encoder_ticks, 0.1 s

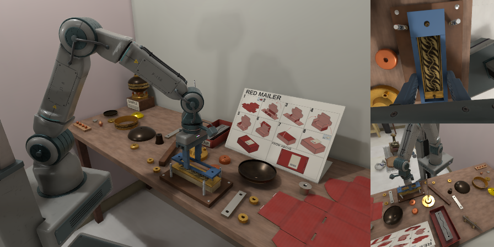R joints 76 23 5 106 -2 51 43, 201 -454 85, 0 1 -100, -91 41 1, 49. Torso joints 376. Base. Camera -451 -653 528, 87 29 -40, 31 -95 -3
2916,2310,2099,3258,2022,2632,2541,49,376,0,0,2048

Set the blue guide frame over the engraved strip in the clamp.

2916,2318,2098,3265,2023,2615,2540,39,376,0,0,2048
